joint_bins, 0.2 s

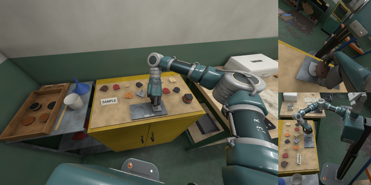R joints 87 19 -94 80 118 -107 -125, 460 -18 101, 0 0 -100, -99 -17 0, 50, tips 15 14 124, 24 79 125, 6 79 125, -10 42 56, -22 41 51. Torso joints 744. Base. Head 12 51. Camera 129 13 560, 62 13 -78, 20 -98 0

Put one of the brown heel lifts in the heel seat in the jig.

136 128 110 135 129 132 104 93 128 128 128 128 128 128 128 128 128 128 128 128 128 128 128 131 128 128 128 128 128
